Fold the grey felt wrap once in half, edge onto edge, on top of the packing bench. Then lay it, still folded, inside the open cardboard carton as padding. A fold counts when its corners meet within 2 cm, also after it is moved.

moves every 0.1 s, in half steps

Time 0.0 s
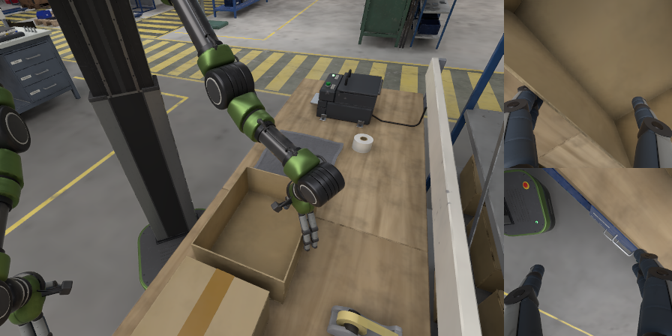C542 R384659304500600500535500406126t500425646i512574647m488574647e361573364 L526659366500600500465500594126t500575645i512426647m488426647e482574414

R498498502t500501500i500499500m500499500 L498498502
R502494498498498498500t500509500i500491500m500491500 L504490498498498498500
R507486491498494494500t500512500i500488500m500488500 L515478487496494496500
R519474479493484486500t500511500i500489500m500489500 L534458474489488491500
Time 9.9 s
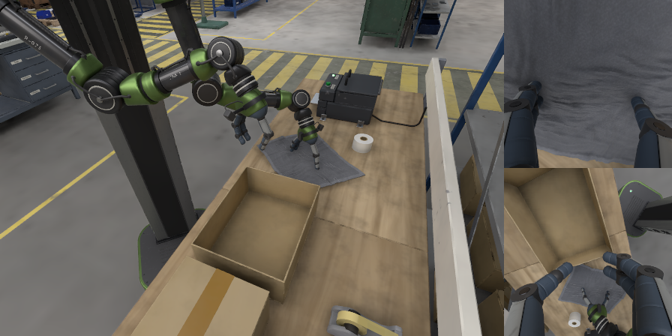C542 R496611400500600500423500564044t500469645i512530647m488530647e399578420 L547679465499600500555501417126t500574645i512425647m488426647e456599467

L485502489500464500500t500500501m500502501
L481502487500464500500i500502500
L479502485500462500500
L477504486500464500500
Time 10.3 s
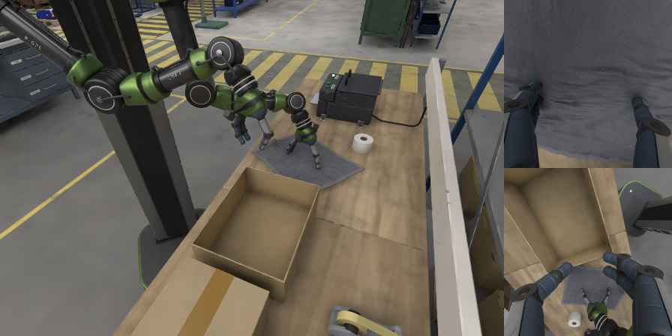C542 R496611400500600500423500564044t500469645i512530647m488530647e399578420 L545679463499600500571501430126t500575646i512427647m488426647e451600466

L477504486500466500500t500499500
L477504488500468500500t500499500m500501500
L477502488500472500500t500499500i500499500
L477502490500476500500
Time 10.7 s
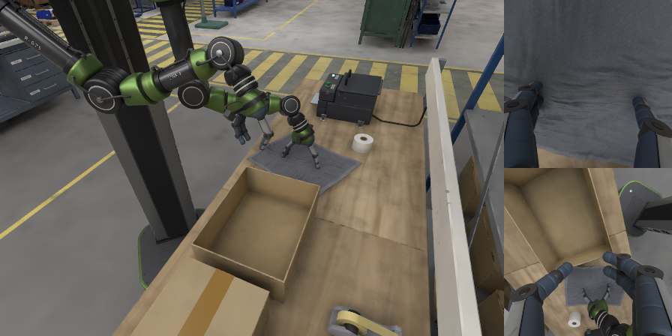C542 R496611400500600500423500564044t500469645i512530647m488530647e399577420 L542679461499600501582501443126t500576645i512427647m488426647e445600465

L479502491500482500500
hold
Lt500498501
L494502498
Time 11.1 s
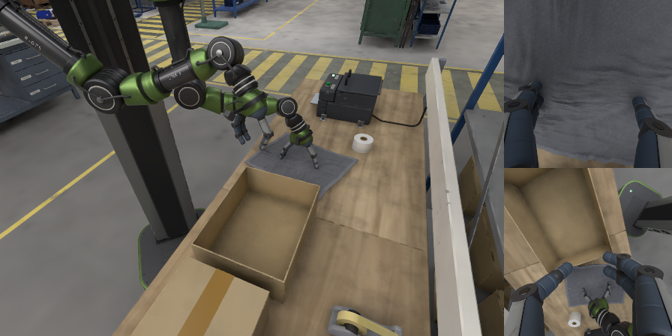C542 R496611400500600500423500564044t500469645i512530647m488530647e399577420 L540679460500600501585501448126t500576645i512426647m488426647e442600464

hold
Li500499499
Lm500501500
L496502500500502500500m500501500
L498502498500506500500m500500501
L498502498500510500500t500498501m500500501
L500502498500516500500
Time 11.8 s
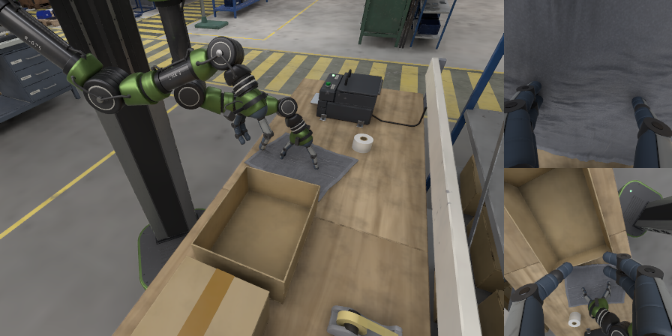C542 R496611400500600500423500564044t500469645i512530647m488530647e399577420 L540679460500600501584500446126t500575646i512426646m488425647e442600464

L502502498500518502500i500500501
L502502498500518502500
L500494498500514502500m500502500
L498480500498508500500m500502500
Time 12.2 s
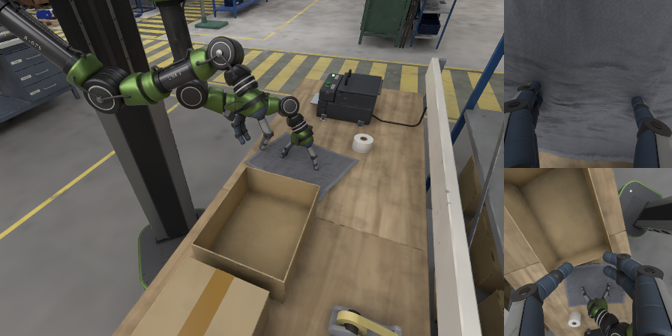C542 R496611400500600500423500564044t500469645i512530647m488530647e399577420 L541678460500600501579501438126t500575646i512425647m488425647e444600465

R500496506 L500464504t500492500i500509500m500509500
R505488518502500500500 L503450508t500489500i500513500m500512500
R514480531 L505444512t500490499m500511499
R521474545504500500500 L507446516498500498500t500490499i500510499m500510499
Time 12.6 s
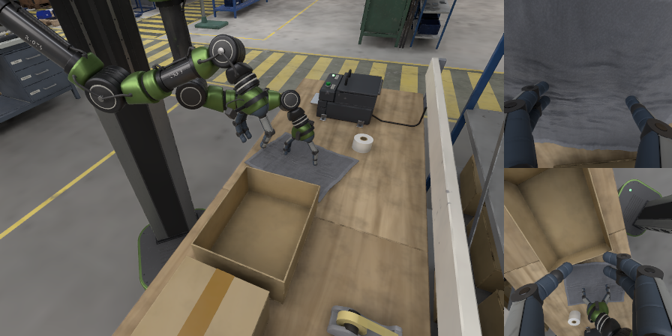C542 R497609402500600500423500564044t500469645i512530647m488530647e400577421 L542672460500600500578500437110t500564646i512437647m488438647e443600465

R528470554506500498500 L513450521t500490499i500511499m500511499
R532466562508500497500 L520454529498502498500t500489500i500511500m500512500
R539462568508500497500 L527456536498502498500t500488500i500512500m500513500
R541458571508500497500 L529456542498502498500t500488500i500513500m500513500
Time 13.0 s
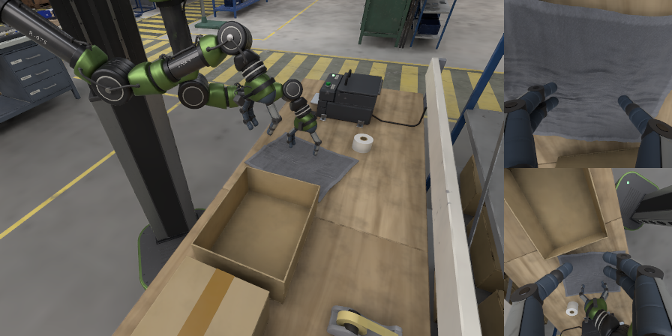C542 R503604412501600504423498564044t500469645i512530647m488530647e405572424 L545664464501600499577499437085t500552646i512449647m488451646e445600465

R541456573508502497500 L533456548498502498500t500488500i500512500m500513500
R541456575 L535458550498502498500t500488500i500512500m500512500
R541456575506500498500 L538460554498504498500t500488500i500512500m500512500
R539458573504500498500 L538464554t500494499i500505500m500505500
